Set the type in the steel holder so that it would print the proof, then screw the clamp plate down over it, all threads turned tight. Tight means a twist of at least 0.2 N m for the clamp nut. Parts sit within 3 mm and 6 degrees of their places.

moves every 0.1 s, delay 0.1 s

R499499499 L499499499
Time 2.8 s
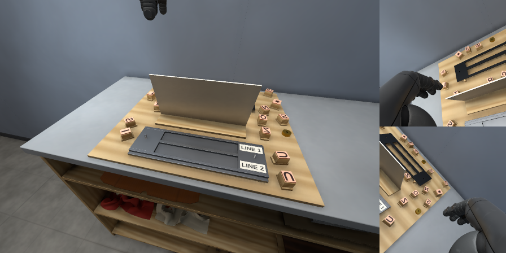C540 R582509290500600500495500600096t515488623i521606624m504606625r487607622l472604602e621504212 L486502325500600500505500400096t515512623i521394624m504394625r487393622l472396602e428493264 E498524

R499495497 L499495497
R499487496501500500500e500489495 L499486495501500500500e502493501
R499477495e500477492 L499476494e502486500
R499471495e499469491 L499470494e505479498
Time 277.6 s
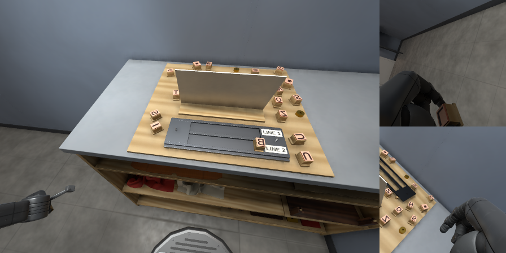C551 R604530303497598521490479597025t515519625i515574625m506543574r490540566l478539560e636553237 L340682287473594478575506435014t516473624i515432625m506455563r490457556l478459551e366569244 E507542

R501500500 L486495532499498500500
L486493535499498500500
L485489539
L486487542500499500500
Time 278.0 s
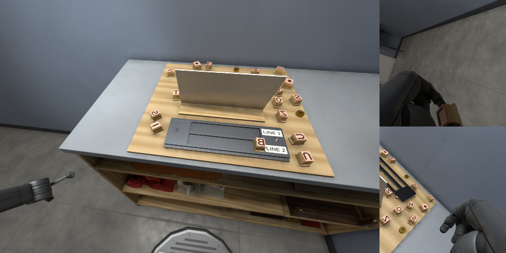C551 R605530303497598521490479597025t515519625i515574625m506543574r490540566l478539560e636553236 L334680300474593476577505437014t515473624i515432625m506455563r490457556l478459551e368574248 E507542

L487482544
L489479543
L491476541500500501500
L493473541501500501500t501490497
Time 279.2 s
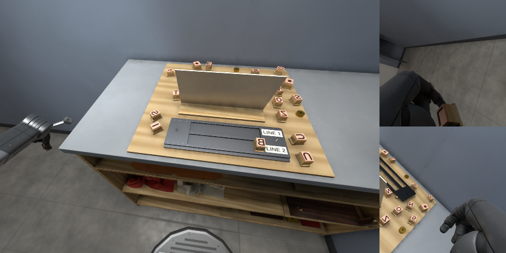C551 R605530303497598521490479597025t515519625i515574625m506543574r490540566l478539560e636553236 L329648345472594478575507434014t515472624i515432625m506455563r490457556l478459551e375576266 E507542

L515458520501504500500
L518458517502504500500
L520459514502504500500
L522458512501504500500
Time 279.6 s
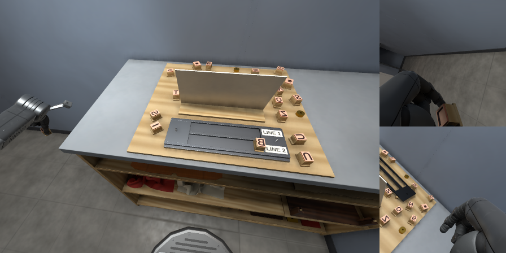C551 R605530303497598521490479597025t515519625i515574625m506543574r490540566l478539560e636553236 L335631354471594482571509430014t515472624i515432625m506455563r490457556l478459551e375572268 E507542

L525459509501504500500
L526460507501504500500e497487500
L528460504501504500500
L530461502501504500500
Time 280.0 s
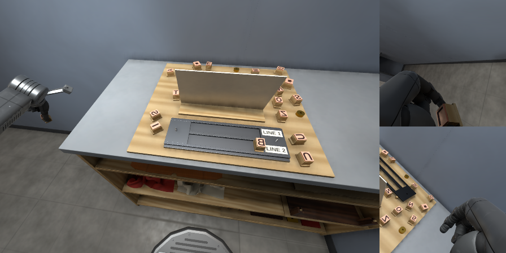C551 R605530303497598521490479597025t515519625i515574625m506543574r490540566l478539560e636553236 L345615359470594485567510426014t515472624i515432625m506455563r490457556l478459551e374567268 E507542

L533463500501504500500
L533464498501504500500
R500499499 L535465495501504500500
L536466493501503500500
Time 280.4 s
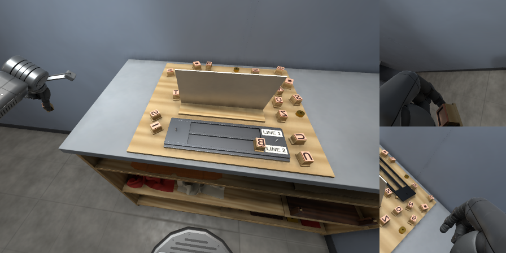C551 R605530303497598521490479597025t515519625i515574625m506543574r490540566l478539560e636553236 L357599360468594489563512423014t515472624i515432625m506455563r490457556l478459551e373564268 E507542

L537469491500502499500
L538471490500502499500
L539473488500502500500
L541474486500502500500e505494510
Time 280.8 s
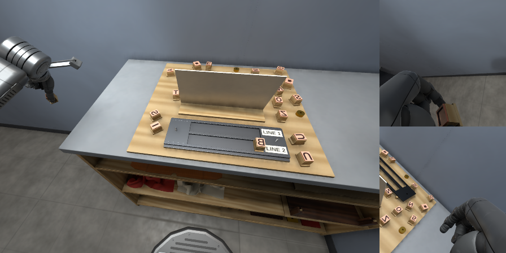C551 R605530303497598521490479597025t515519625i515574625m506543574r490540566l478539560e635553236 L373587357469594491560512421014t515472624i515432625m506455563r490457556l478459551e373562270 E507542

L541476485500501500500
L541478484
L537482485500500500500
L534485486e508493513
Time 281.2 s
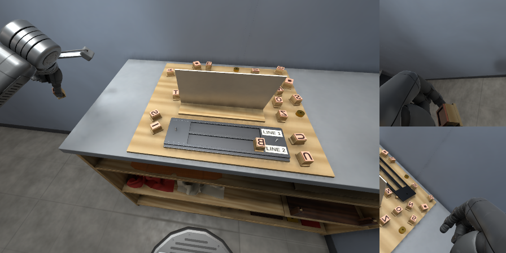C551 R604530303497598521490479597025t515519625i515574625m506543574r490540566l478539560e635553236 L391576350468594492558513420014t515472624i515432625m506455563r490457556l478459551e377560276 E507542

L533488486e504476509
L532489485500499500500e502459505
L531489484500498500500e504452504
L534491482499498500500e508452506
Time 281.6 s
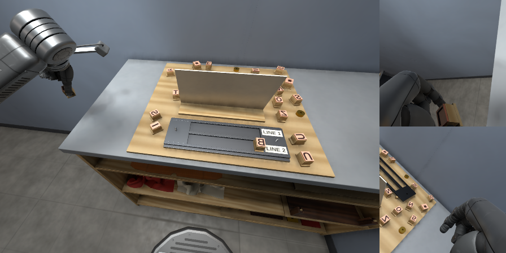C551 R604530303497598521490479597025t515519625i515574625m506543574r490540566l478539560e635553236 L404572346467594492558514420014t515472624i515432625m506455563r490457556l478459551e378551278 E507542

Re500502502 L539492480499497500500e515450508
L541493479499496500500t502491498e521450510
L542493478499496500500e525451510
L540497477499495500500e531457512
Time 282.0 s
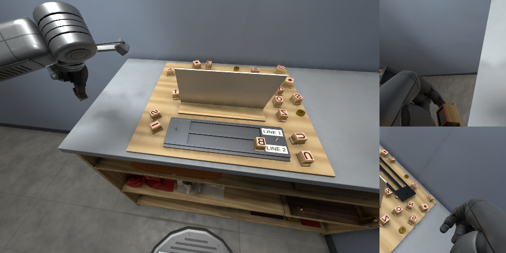C551 R604530303497598521490479597025t515519625i515574625m506543574r490540566l478539560e635553236 L421568337467594490562514423014t516473624i515432625m506455563r490457556l478459551e386526283 E507542

L539500477499494500500e533464513
L539502478499493500500e536469514
L538505478498493501500e539474515
L537508479498492501500e541476514
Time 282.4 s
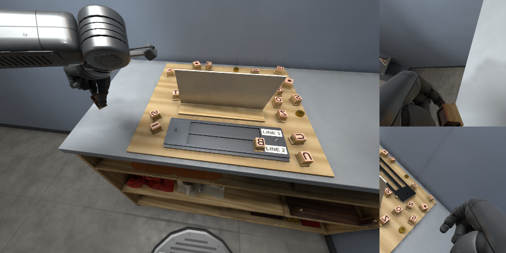C551 R604530303497598521490479597025t515519625i515574625m506543574r490540566l478539560e635553236 L438569328467593486568513428014t517473624i515432625m506455563r490457556l478459551e401513289 E507542

L535510480498492500500e543477511
L530511482499491500500e542476506
L525513484499491500500e541479503
L521513486499491500500e538483502
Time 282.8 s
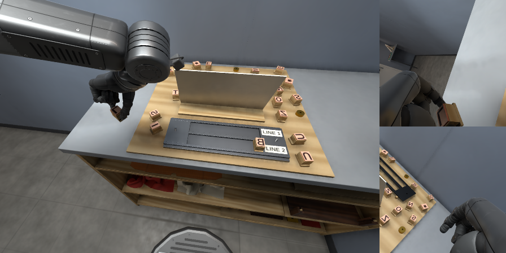C551 R604530303497598521490479597025t515519625i515574625m506543574r490540566l478539560e635553236 L451573321468593481575513435014t517473624i515432625m506455563r490457556l478459551e414505292 E507542

L517514489498492500500e533488502
L513513491499492499500e526494503
L510513493499493499500t499490498
L507512495499494500500
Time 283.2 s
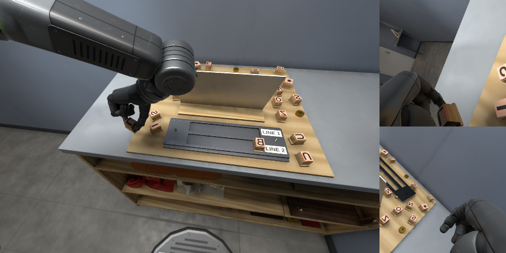C551 R604531303497598521490479597025t515519625i515574625m506543574r490540566l478539560e635553236 L459580316471592476583512446014t516473624i515432625m506455563r490457556l478459551e429501294 E507542

L504510496499495500500
L502508497499496499500
L501506498500497499500
L501503499500498500500
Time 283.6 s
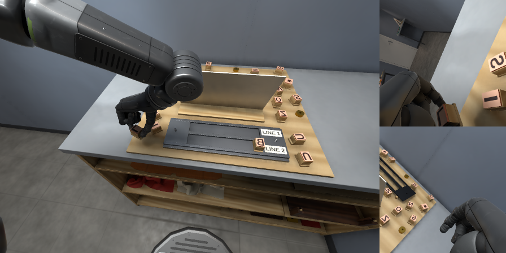C551 R604531303497598521490479597025t515519625i515574625m506543574r490540566l478539560e635553236 L461584314472592472586511451014t515473624i515432625m506455563r490457556l478459551e431503296 E507542

L500501499
hold
hold
hold
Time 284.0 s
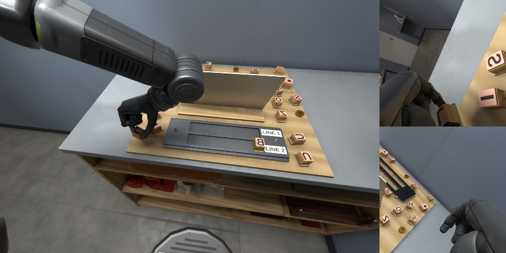C551 R604531303497598521490479597025t515519625i515574625m506543574r490540566l478539560e635553236 L462585314473592472587511453014t515473624i515432625m506455563r490457556l478459551e432503297 E507542

hold
L498499499
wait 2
L499500499
L499506499
L499514499
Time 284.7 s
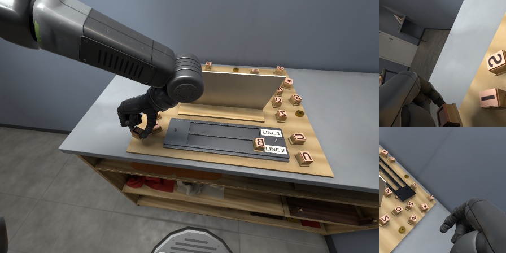C551 R604531303497598521490479597025t515519625i515574625m506543574r490540566l478539560e635553236 L462585314473592472587511453014t515473624i515432625m506455563r490457556l478459551e432503296 E507542

L500519499
L500518500
L499514499
L499509499
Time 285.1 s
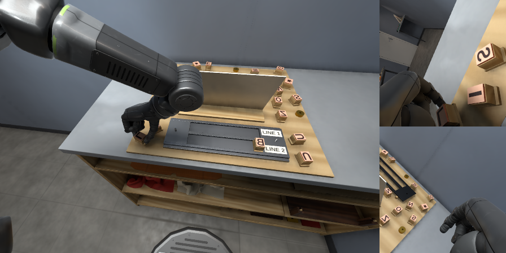C551 R604531303497598521490479597025t515519625i515574625m506543574r490540566l478539560e635553236 L462593314473592472587511453014t515473624i515432625m506455563r490457556l478459551e434508300 E507542

L499505499
Lt501493498i501507498
Lt500498499i500502499
Lt500501500i500499500
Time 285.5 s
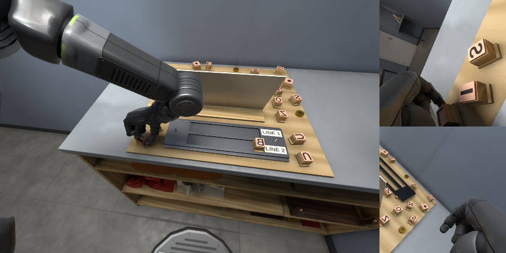C551 R604531303497598521490479597025t515519625i515574625m506543574r490540566l478539560e635553236 L462595314473592472587511453014t515473624i515432625m506455563r490457556l478459551e434509300 E507542

Lt500501500i500499500
Lt500502500i500498500
Lt500502500i500498500
Lt500507500i500495500m500501502r500501501l500501501
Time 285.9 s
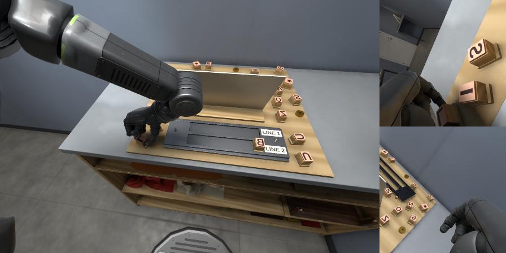C551 R604531303497598521490479597025t515519625i515574625m506543574r490540566l478539560e635553236 L462595314473592472587511453017t515475624i515430625m506455563r490457556l478459551e434509300 E507542

Lt500506500m500501505r500500503l501502503
Lm500500506r500501504l501502505
Lm500500506r500501503
Lm500500506r500503504
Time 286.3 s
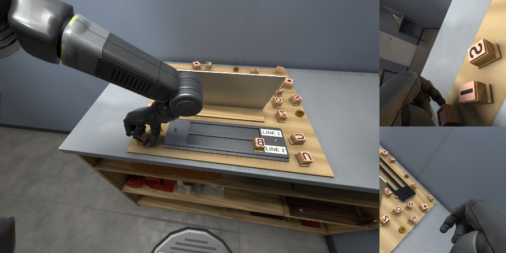C551 R604531303497598521490479597025t515519625i515574625m506543574r490540566l478539560e635553236 L462595314473592472587511453026t515481624i515425625m506456568r490458560l479461555e434509300 E507542

Lm500501505r500502504l500500502
Lr500502503
Lr500500502l500500502
Lr500500502
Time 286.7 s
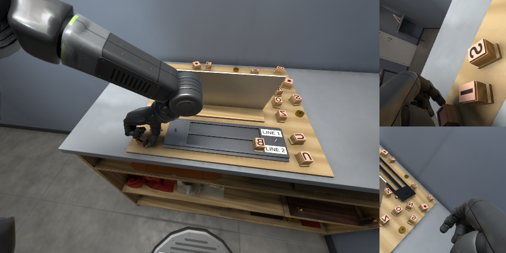C551 R604531303497598521490479597025t515519625i515574625m506543574r490540566l478539560e635553236 L462595314473592472587511453025t515481624i515425625m506457574r490460564l479461558e434509300 E507542

Ll500500502
L499495499r500499501
L499487499
L499476499
L499467499501502499500e493481486
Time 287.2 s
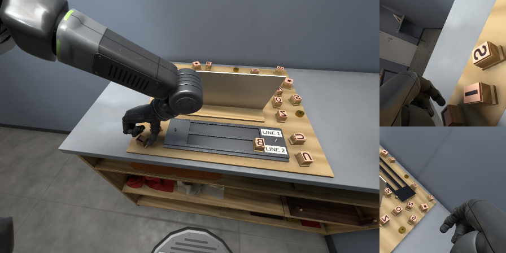C551 R604531303497598521490479597025t515519625i515574625m506543574r490540566l478539560e635553236 L462592314473592472587511453025t515481624i515425625m506457574r490460566l478461560e434508300 E507542

L498459499501507498500e488477481
L498452499501512497500e481475476
L496447499501516496500e475477473
L494445499501517495500e471479471
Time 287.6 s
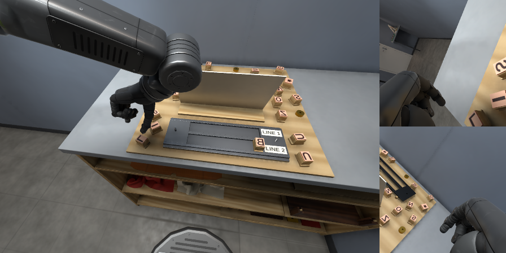C551 R604530303497598521490479597025t515519625i515574625m506543574r490540566l478539560e635553236 L461571314473593477580509440025t515481624i515425625m506457574r490460566l478461560e425496289 E507542

L492444499501517495500
L488445499501517495500
L481449500501517495500
L471456501501517494500
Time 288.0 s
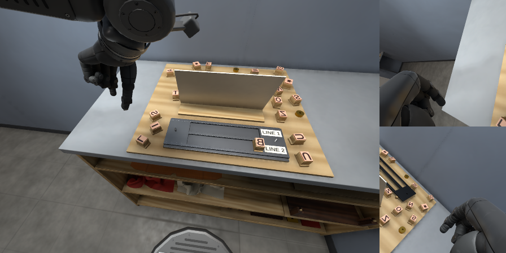C551 R604531303497598521490479597025t515519625i515574625m506543574r490540566l478539560e635553236 L458552315475595484565505425025t515481624i515425625m506457574r490460566l478461560e415492280 E507542

L462468502501517494500
L454483503501516494500e444527472
L457495504500514495500e452530476
L466500503500510496500
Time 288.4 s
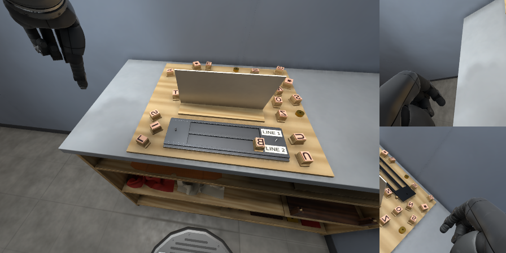C551 R604530303497598521490479597025t515519625i515574625m506543574r490540566l478539560e635553236 L443540316481598491547501412025t515481624i515425625m506457574r490460566l478461560e394498268 E507542

L479500502500506498500
hold
hold
hold
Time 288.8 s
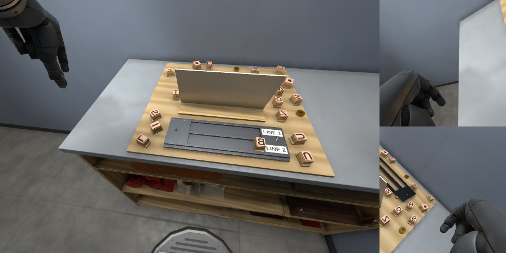C551 R605530303497598521490479597025t515519625i515574625m506543574r490540566l478539560e635553236 L435541317483598492539500408025t515481624i515425625m506457574r490460566l478461560e384506263 E507542

hold
B500499501
B501495508
B503486522
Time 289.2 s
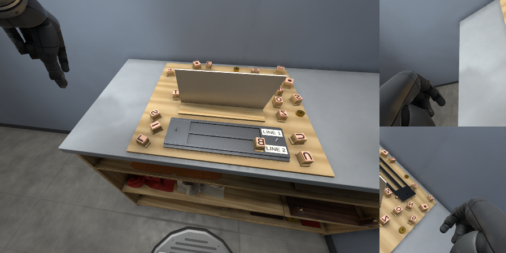C551 R605530303497598521490479597025t515519625i515574625m506543574r490540566l478539560e636553236 L436541317483598492540500408025t515481624i515425625m506457574r490460566l478461560e384506263 E507542

B505476538
B507467552
R505501500499500501500 L504498500 B509461561
B510458567
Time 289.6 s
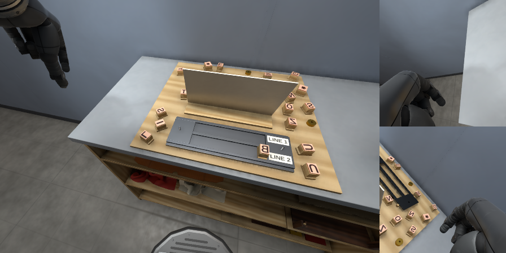C551 R605530303497598521490479597025t515519625i515574625m506543574r490540566l478539560e634553233 L436541317483598492540500408025t515481624i515425625m506457574r490460566l478461560e384506266 E507542

B510456570
B510458568
B509461562
B507467552
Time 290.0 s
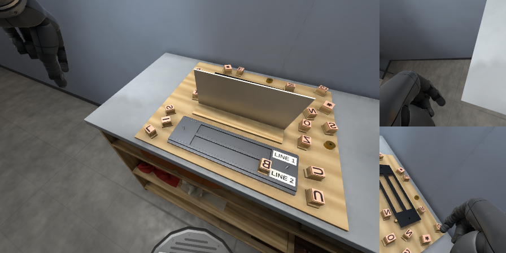C551 R604530303496598520490480597025t515519625i515574625m506543574r490540566l478539560e633553234 L435540317482598492540500408025t515481624i515425625m506457574r490460566l478461560e382506266 E507542

B505476539
B503485525
hold
hold
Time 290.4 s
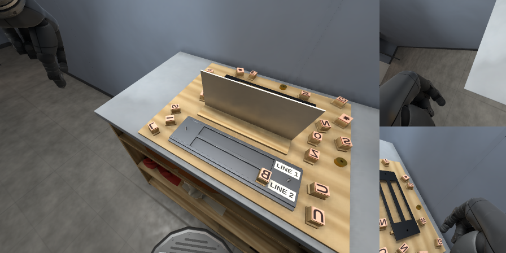C551 R604530303496598520490480597025t515519625i515574625m506543574r490540566l478539560e634553237 L435541317482598492540500408025t515481624i515425625m506457574r490460566l478461560e382506263 E507542

hold
hold
hold
hold
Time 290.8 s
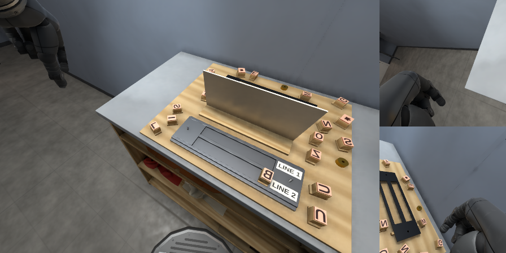C551 R605530303497598520490480597025t515519625i515574625m506543574r490540566l478539560e635553237 L435541317483598492540500408025t515481624i515425625m506457574r490460566l478461560e384506263 E507542

hold
hold
R499499499 L499499500500501500500
R504499495497500499500e501495495 L503499501500506500500
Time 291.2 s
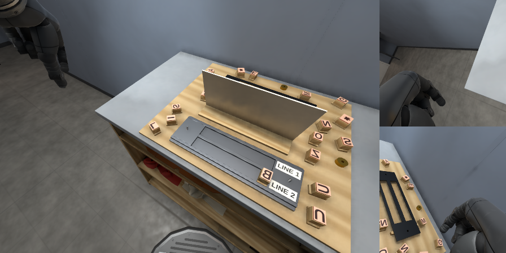C551 R605530302497598520490480597025t515519625i515574625m506543574r490540566l478539560e635553237 L435541317482598492539500408025t515481624i515425625m506457574r490460566l478461560e384506263 E507542

R508502490494501499500e502491489 L509499502500512499500
R509512490490502499500e503491482 L516500504500520498500e495511505
R507523493488502499500e503496483 L521500505500527498500e493517509
R504524497489502498500 L523500507501532498500
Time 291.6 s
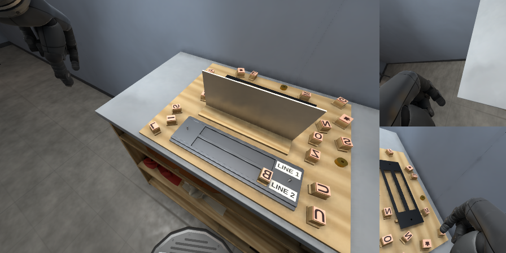C551 R608535299499600507492492599025t515519625i515574625m506543574r490540566l478539560e636550231 L442541319483598497514499401025t515481624i515425625m506457574r490460566l478461560e382510265 E507542

R500520500492501498500 L525499508501534497500e494519510
R499511501 L525500508500535497500
R499503500 L525500508499535497500
L525503507499535497500
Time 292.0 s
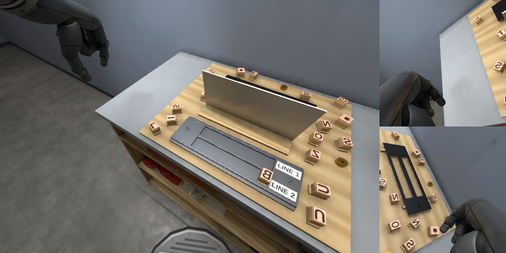C551 R608541299500600500493500600025t515519625i515574625m506543574r490540566l478539560e636550230 L451541322485599504471499404025t515481624i515425625m506457574r490460566l478461560e381515268 E507542

L525506507499535497500
L522512507499534497500
L519516506498534498500
L515521505498535498500e501515511
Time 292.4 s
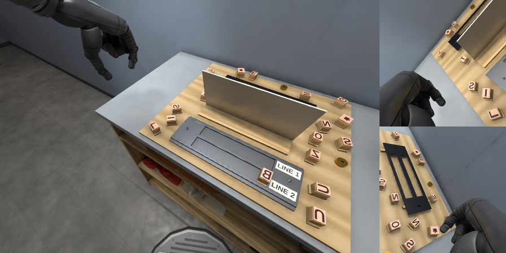C551 R608541298500600500493500600025t515519625i515574625m506543574r490540566l478539560e636550230 L462545326492599508425499434025t515481624i515425625m506457574r490460566l478461560e381522274 E507542

L513523504498535498500
L510525503498534498500
L508526503498535499500
L506527503498536499500
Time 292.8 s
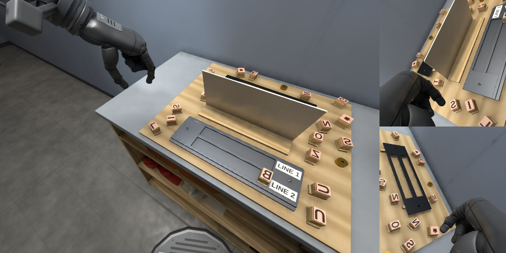C551 R608541298500600500493500600025t515519625i515574625m506543574r490540566l478539560e636550230 L467554327497600507404500472026t515481624i515425625m506457574r490460566l478461560e382527278 E507542

L505528502498536500500e513514520
L504527501498535500500e515512520
L503527500498535500500e519512522
L502528500498535501500
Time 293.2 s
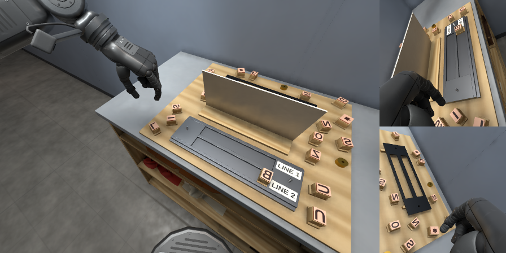C551 R608541298500600500493500600025t515519625i515574625m506543574r490540566l478539560e636550230 L469566328501600504402500522026t515481624i515425625m506457574r490460566l478461560e387533286 E507542

L501527501499535501500
L501527500498533501500
L500524500499530501500e522510518
L500519499499525501500e519506514
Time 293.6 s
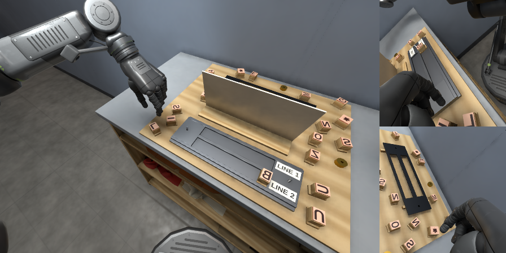C551 R608541299500600500493500600025t515519625i515574625m506543574r490540566l478539560e636550229 L470579328501600500427500568026t515481624i515425625m506457574r490460566l478461560e398541297 E507542

L499513499500518501500
L499505499500509501500
hold
hold
